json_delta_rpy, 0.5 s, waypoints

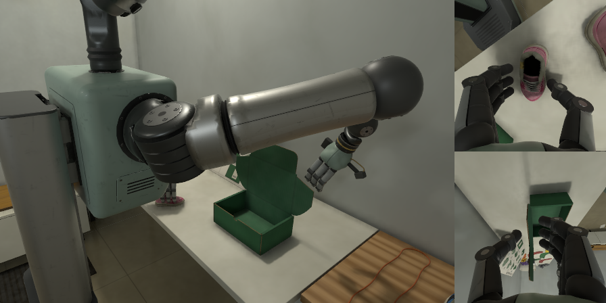R 608 -183 264, 1 42 -91, -100 -3 -2, 29, tips 0 -24 145, 23 23 146, 0 23 146, -23 23 146. L 368 358 39, -10 -15 -98, 53 83 -18, 57, tips 0 38 145, 23 -37 146, 0 -37 147, -23 -36 146. Base. Camera -161 -653 702, 59 71 -38, 78 -63 2

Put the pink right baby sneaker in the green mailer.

{"right": {"position": {"x": -0.1, "y": -0.5, "z": -0.3}, "rotation": {"roll": 0.1, "pitch": 0.0, "yaw": 0.0}, "thumb": {"thumb_x": 0.0, "thumb_y": -0.5, "thumb_z": 0.1}, "index": {"index_x": 0.0, "index_y": 0.4, "index_z": 0.1}, "middle": {"middle_x": 0.0, "middle_y": 0.4, "middle_z": 0.1}, "ring": {"ring_x": 0.0, "ring_y": 0.4, "ring_z": 0.1}}, "left": {"position": {"x": -0.8, "y": -0.6, "z": -3.9}, "rotation": {"roll": 0.0, "pitch": 0.0, "yaw": 0.5}, "grip": 0.46, "thumb": {"thumb_x": 0.0, "thumb_y": 0.7, "thumb_z": 0.1}, "index": {"index_x": 0.0, "index_y": 0.4, "index_z": -0.2}, "middle": {"middle_x": 0.0, "middle_y": 0.4, "middle_z": -0.4}, "ring": {"ring_x": 0.0, "ring_y": 0.1, "ring_z": -0.2}}}
